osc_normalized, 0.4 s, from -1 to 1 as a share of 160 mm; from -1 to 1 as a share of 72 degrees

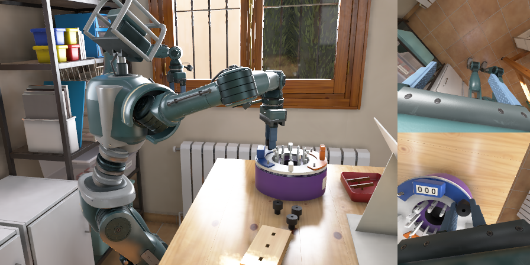R 407 -337 117, -2 1 -100, 35 94 0, 26. L 384 324 186, 0 0 -100, 0 -100 0, 110. Base. Camera -310 -1176 465, 46 85 -27, 88 -48 -3

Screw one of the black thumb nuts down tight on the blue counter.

[0.000, 0.000, 0.000, -0.015, -0.003, -0.661, 0.68, 0.000, 0.000, 0.000, 0.000, 0.000, 0.000, -1.00, 0.000, 0.000, 0.000]
